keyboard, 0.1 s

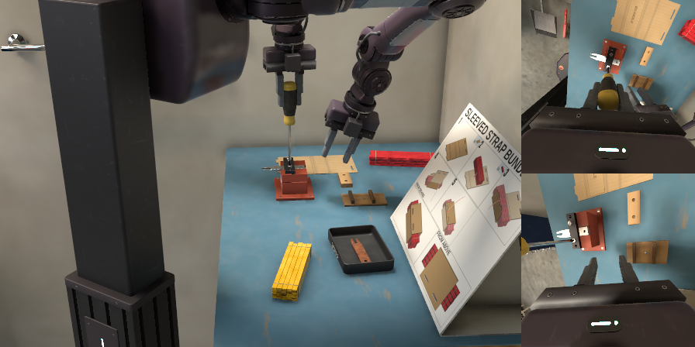R 159 590 1458, -32 93 20, 95 32 1, 40. L 55 473 1500, 0 100 0, 98 0 19, 29. Base. Camera 707, -1 40 92, 100 2 0

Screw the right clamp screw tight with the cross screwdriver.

L> q9 x29
